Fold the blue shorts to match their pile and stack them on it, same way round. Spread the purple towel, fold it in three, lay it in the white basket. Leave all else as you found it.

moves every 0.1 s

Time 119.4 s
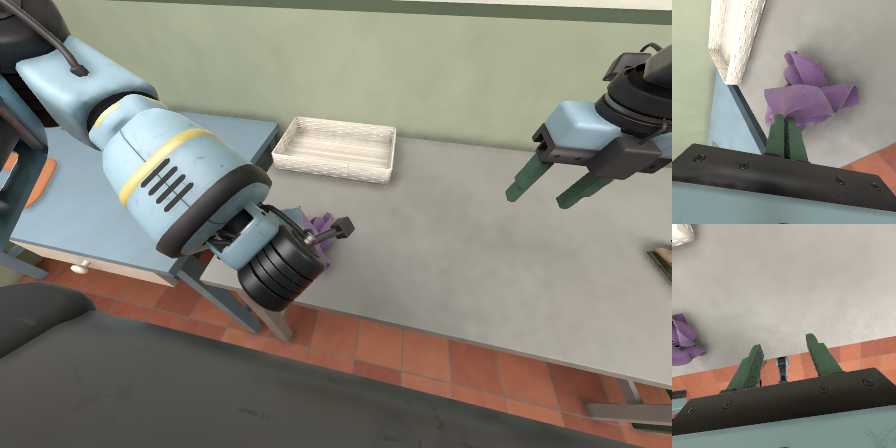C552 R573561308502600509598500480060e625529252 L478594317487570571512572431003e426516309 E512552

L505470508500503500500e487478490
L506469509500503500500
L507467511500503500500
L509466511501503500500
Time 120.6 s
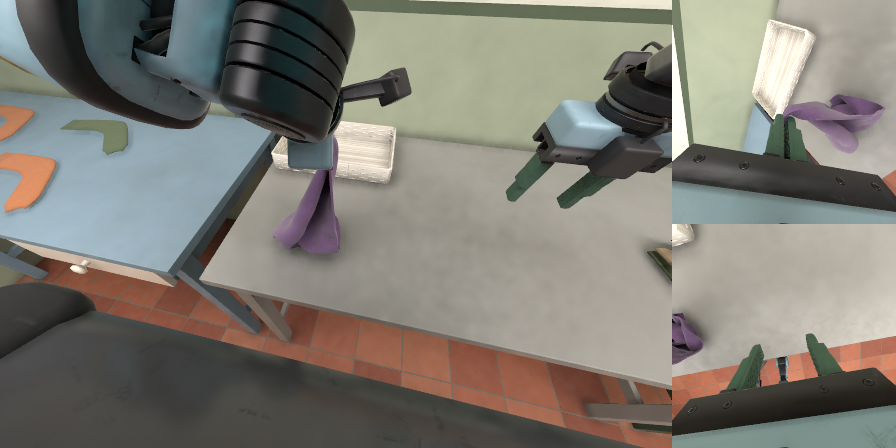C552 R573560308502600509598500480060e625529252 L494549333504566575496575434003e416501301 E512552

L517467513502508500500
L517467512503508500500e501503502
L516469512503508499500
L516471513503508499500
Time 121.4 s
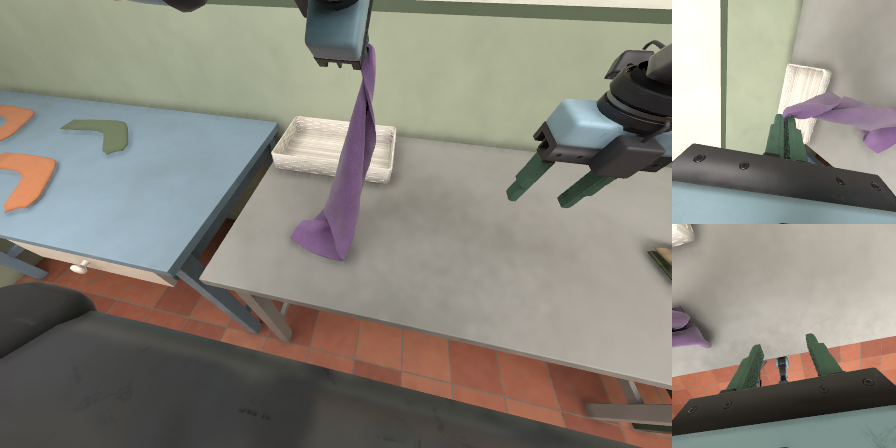C552 R573560308502600509598500480060e625529252 L508524343524560576483580442003e418499300 E512552

L512480508503507499500
L510483507503506499500
L506490504502504500500
hold
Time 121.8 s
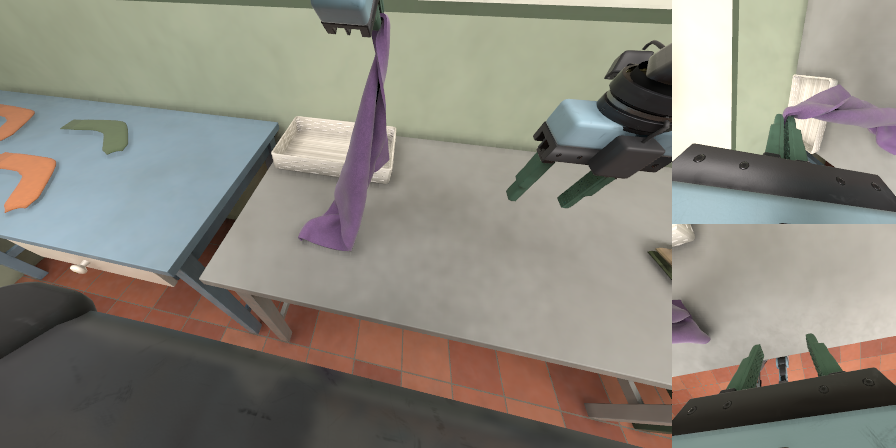C552 R573560308502600509598500480060e625529252 L511518346530558576479582446003e419499300 E512552

L500499500
hold
hold
hold
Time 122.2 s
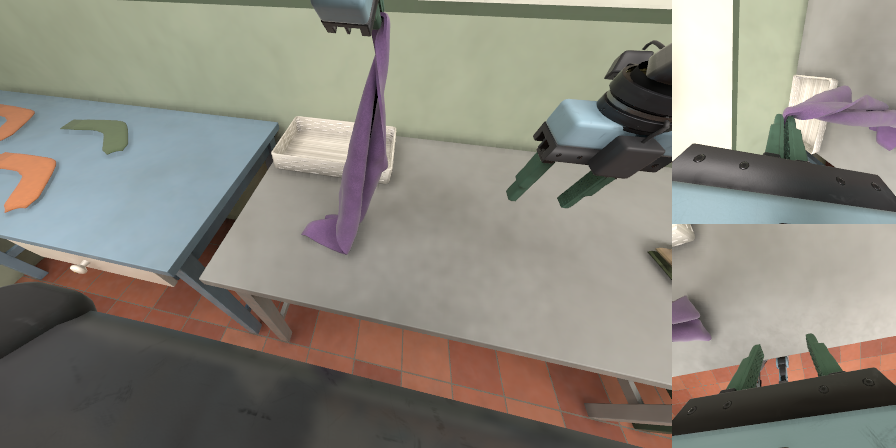C552 R573560308502600509598500480060e625529252 L512518346530558576479582446003e419499300 E512552

hold
hold
hold
hold
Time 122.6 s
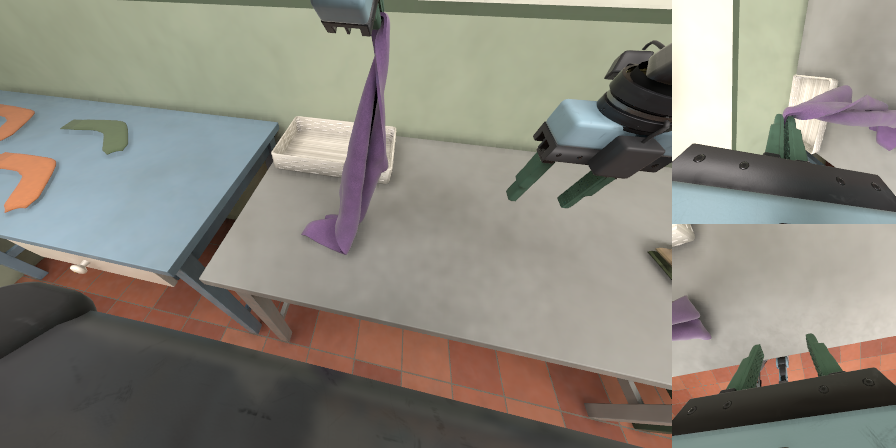C552 R573560308502600509598500480060e625529252 L511518346530558576479582446003e419499300 E512552

hold
hold
hold
hold
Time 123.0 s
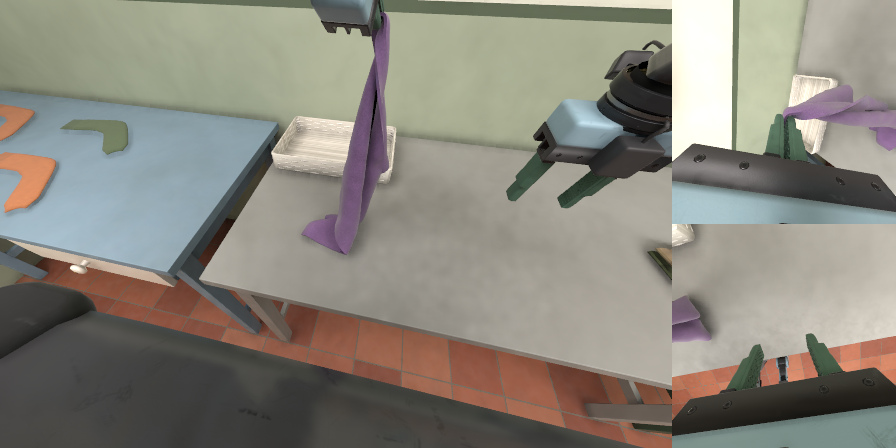C552 R573560308502600509598500480060e625529252 L511518346530558576479582446003e419499300 E512552

hold
hold
hold
hold
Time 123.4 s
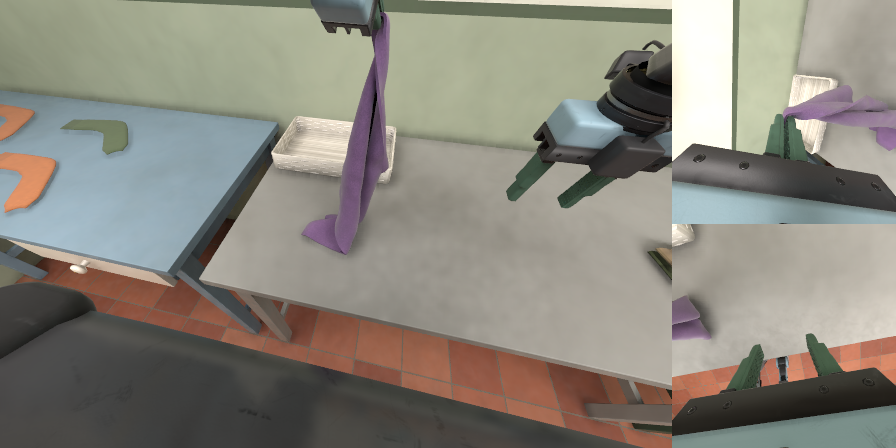C552 R573560308502600509598500480060e625529252 L511518346530558576479582446003e419499300 E512552

hold
hold
hold
hold
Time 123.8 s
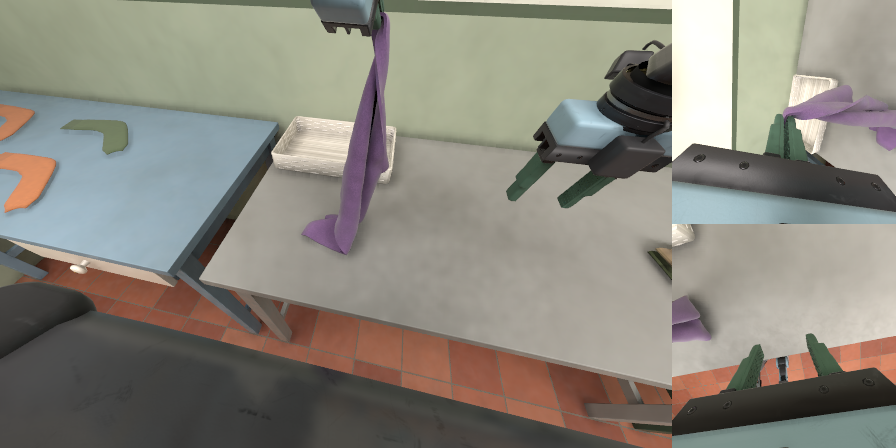C552 R573560308502600509598500480060e625529252 L511518346530558576479582446003e419499300 E512552

hold
hold
hold
hold
hold
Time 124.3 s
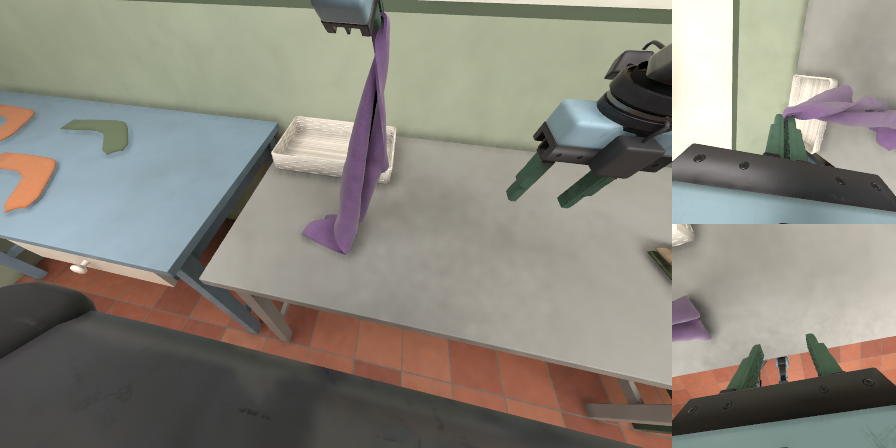C552 R573560308502600509598500480060e625529252 L511518346530558576479582446003e419499300 E512552

hold
hold
hold
hold
hold
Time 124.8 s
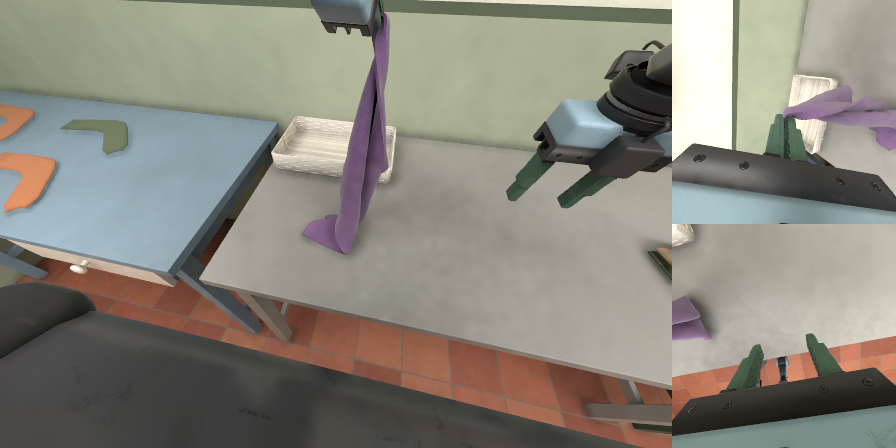C552 R573560308502600509598500480060e625529252 L511518346530558576479582446003e419499300 E512552

hold
hold
hold
hold
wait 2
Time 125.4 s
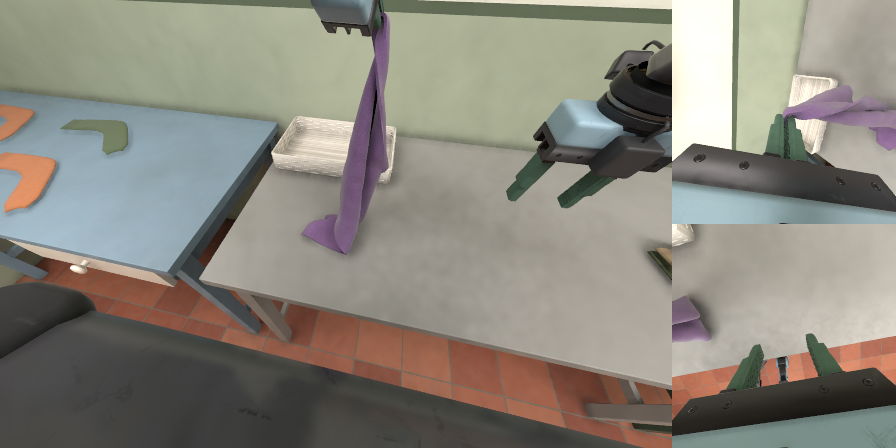C552 R573560308502600509598500480060e625529252 L511518346530558576479582446003e419499300 E512552

R500498500 L500497500
R500491500e498502503 L500491499e502503505
R500483500501500500500e497500504 L500483498501500500500e504503509
R500477500e496494503 L500477499e504498508
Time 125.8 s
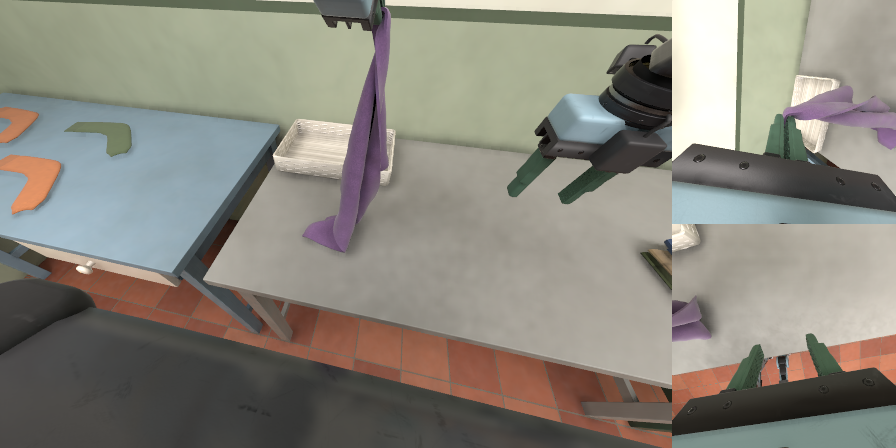C552 R574559310502600510598500480060e625534255 L512517347530557576479582447003e420504303 E512552

R500473499e495488502 L500472499501500500500e505493504
R500473499501500500500e494486502 L500472499e505491502
R499475499e495485500 L500474499501500500500e504489500
R500479500e495483499 L500478499e502487498
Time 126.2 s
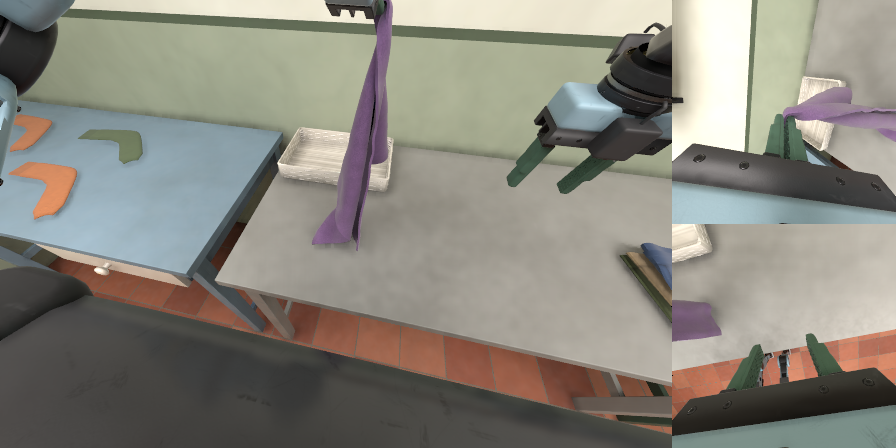C552 R575558314502599511598501480060e623538260 L513515351530556577479583448003e423510309 E512552

R500482500e495485498 L499482499e501488498
R500480500e494483497 L500480499501500500500e502486496
R500478500e494480495 L500477499e502484494
R500479499e493481495 L500478500e503486494
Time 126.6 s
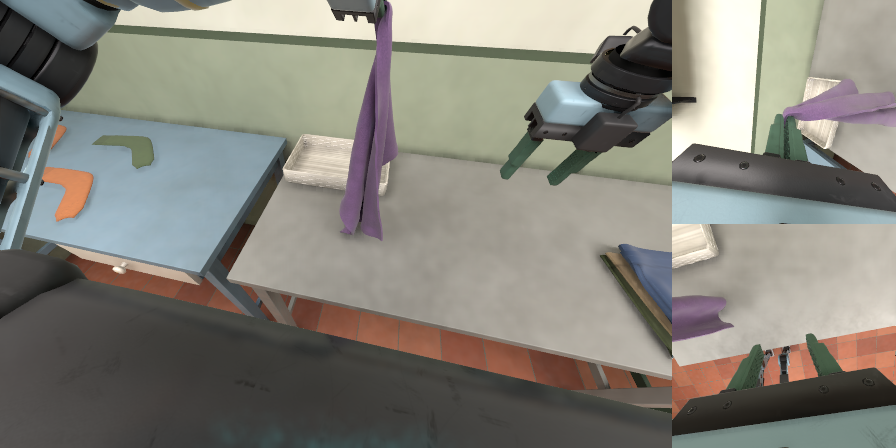C552 R576560320502599511598501480060e622540264 L514517356530556578480583448003e425514313 E512552

R500481499e492484495 L500481501e503489493
R500485501e491487494 L500486502e503492492
R500491502499500500500e489489493 L500492503499500500500e503494491
R500500501e491497495 L501501504498500500500e504503494
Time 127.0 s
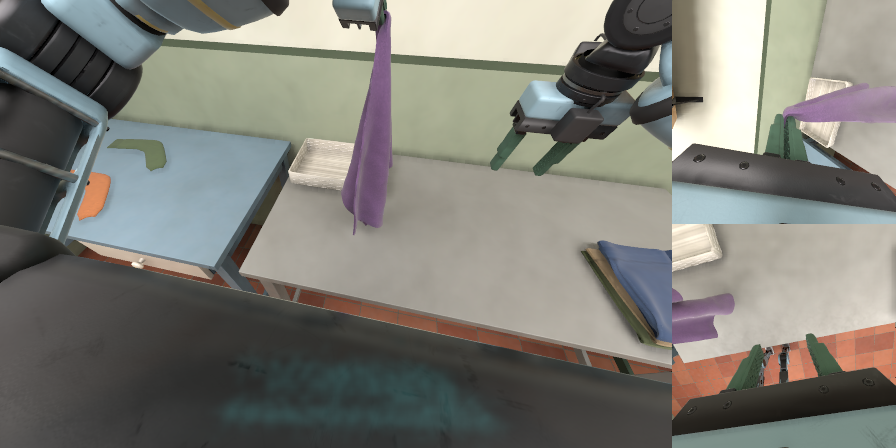C552 R578563330502599510598500480060e620545271 L516521366530556577480583448003e429520319 E512552

R500505501499500500500e494505499 L501506504e504508500
L501507503499500501500e502508503
hold
hold
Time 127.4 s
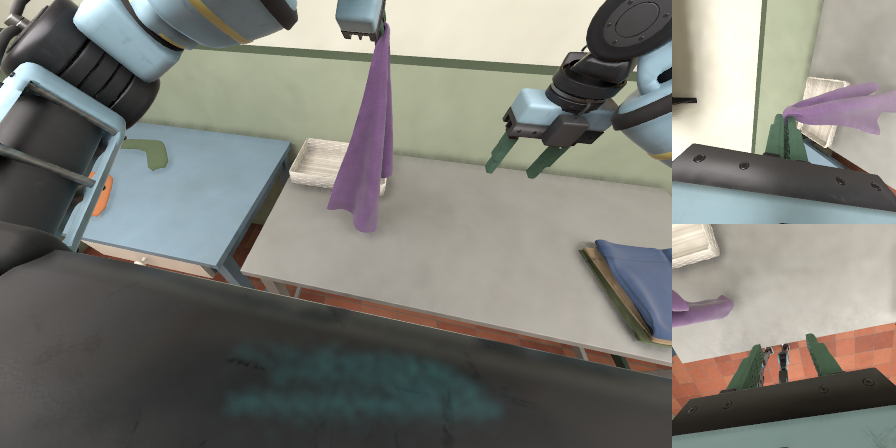C552 R578567332502600509598500480060e619548273 L517525369529558576479581446003e430524321 E512552

hold
R500499500500500500500
hold
hold
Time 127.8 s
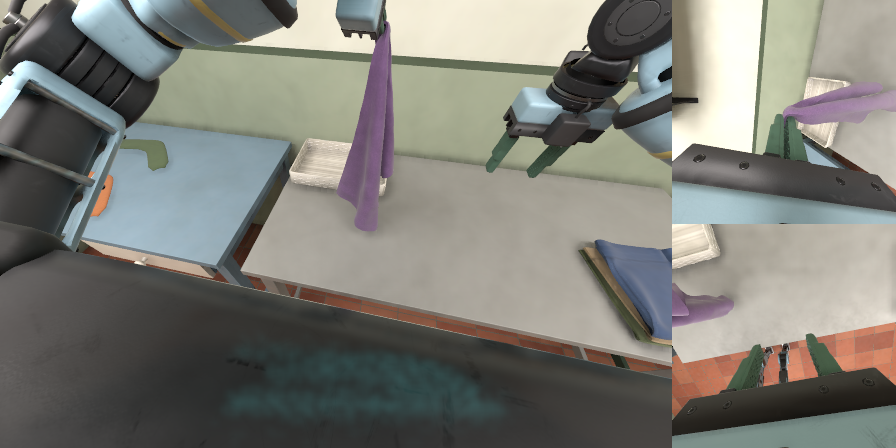C552 R578566332502600509598500480060e619548273 L517524369529558576479582446003e430524321 E512552

hold
hold
hold
hold
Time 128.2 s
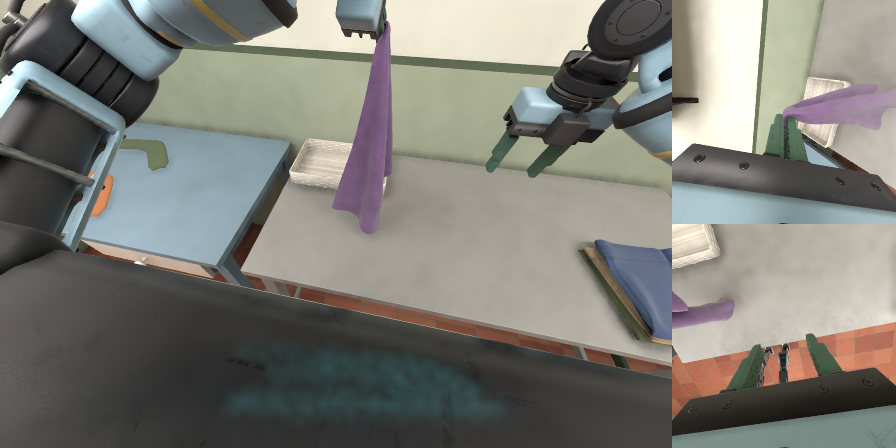C552 R578566332502600509598500480060e619548273 L517524369529558576479582446003e430524321 E512552

hold
hold
hold
hold
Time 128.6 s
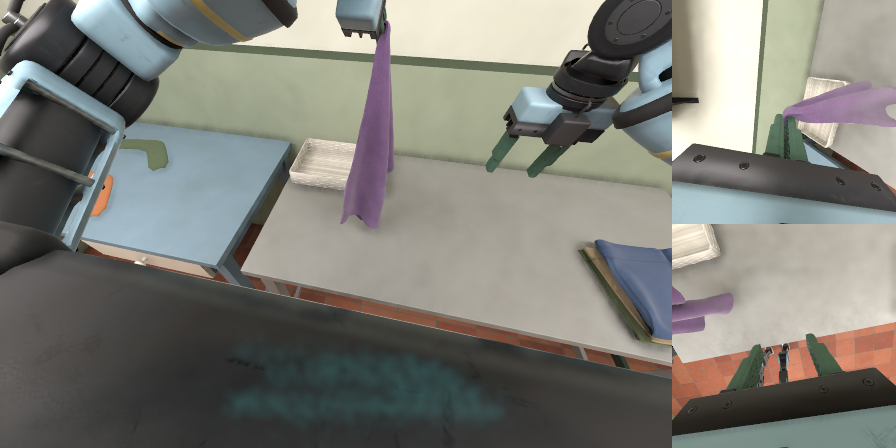C552 R578566332502600509598500480060e619548273 L517524369529558576479582446003e430524321 E512552

hold
hold
hold
hold
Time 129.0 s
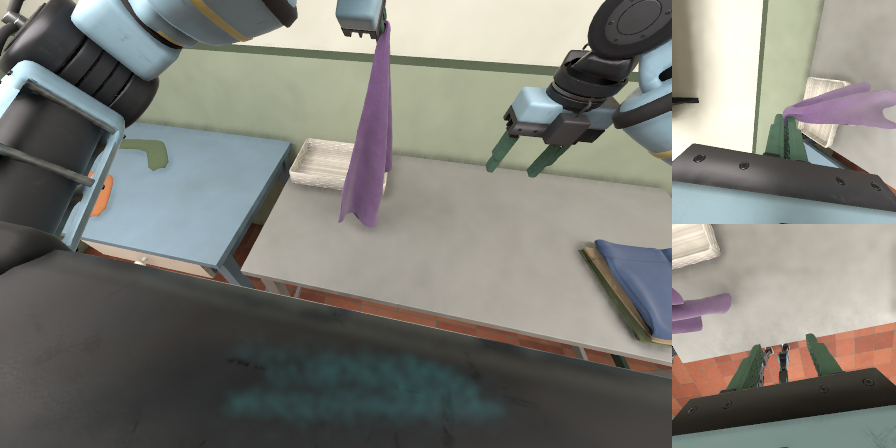C552 R578566332502600509598500480060e619548273 L517524369529558576479582446003e430524321 E512552

R500500500501498501500 L500499499500504500500
R500501500501497502500e505496494 L500498498500507500500
R500502500501496503500 L500498498501508500500
R500501500502495503500e507496492 L500497497501509500500
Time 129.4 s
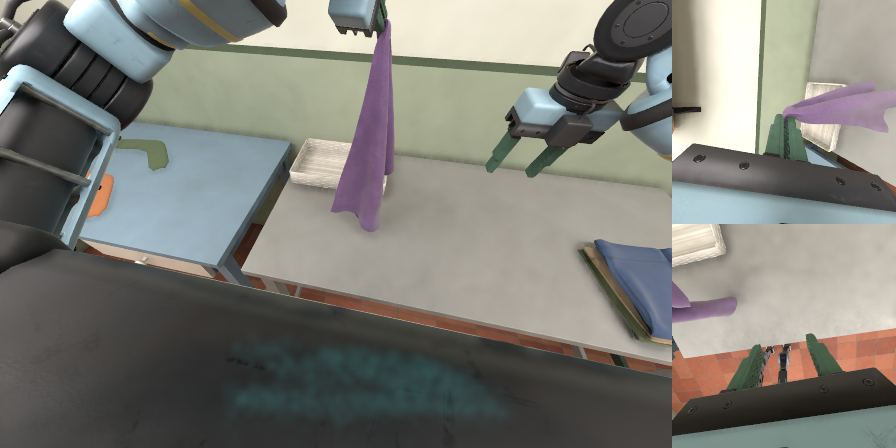C552 R579566332499599510599503484060e621547272 L517523369536557574475582449003e428525321 E512552

R500503500502494503500 L501499497500509500500
R501502500502494504497e507497492 L501498497500510499500
R501503500502494504500 L501498497500511499500
R501502500502494504500e507498492 L500497497500512500500
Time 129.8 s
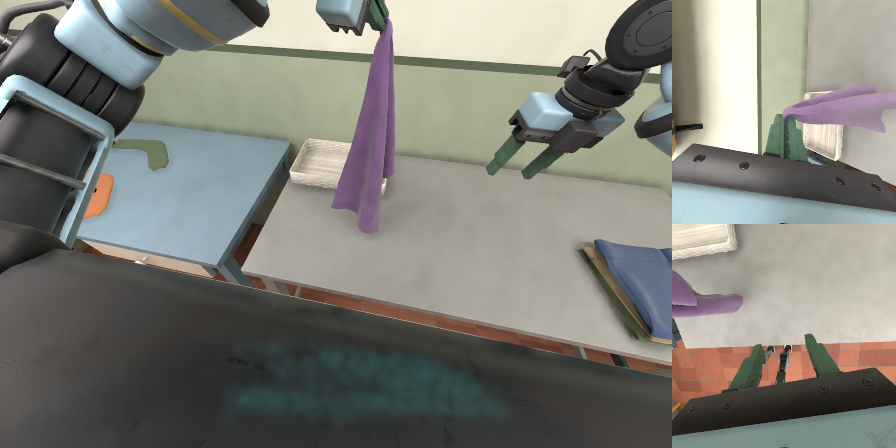C552 R579568333492599513599509494057e624546269 L517523368548557567468582453003e424527321 E512552

R500503500502494505500 L500497496501512500500
R500503501503493505500 L500498496501512499500
R501503500502493505500 L500497496500513499500
R501502500502493505500 L500497496500513500500
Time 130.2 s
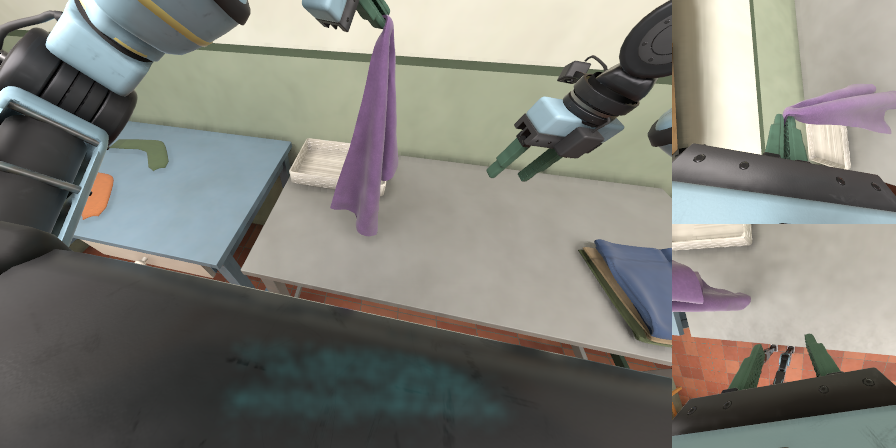C552 R579569332484598515599516504057e626548265 L517522366559556558461583460003e420530321 E512552

R500503500503492505500 L500497496501513500500
R500504500503492505497 L500497495501514500500
R501503500503492505500 L500497495500514499500
R501503500502493505500 L500497495500514499500
